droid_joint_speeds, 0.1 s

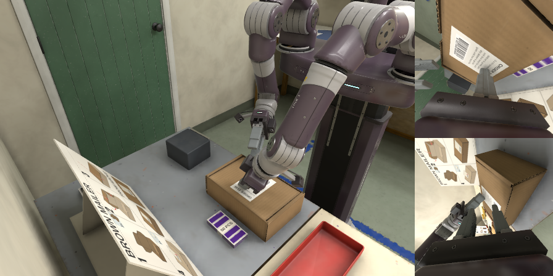R joints -10 44 65 96 -17 -92 -91, 415 -62 128, 82 44 -36, -38 -7 -92, 37. L joints -9 72 -1 78 -128 -42 76, 520 -5 96, -7 -52 -85, 93 28 -25, 0. Torso joints 835. Base. Camera 960 357 643, -54 -62 -57, -74 67 -3

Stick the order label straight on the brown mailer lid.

[0.99, -0.24, -0.25, 0.10, -1.28, 0.60, -0.18, 0.57, -0.02, -0.15, 0.20, 0.30, 0.37, 0.18, -0.45, 1.00, -0.001, 0.000, 0.000, 0.00]
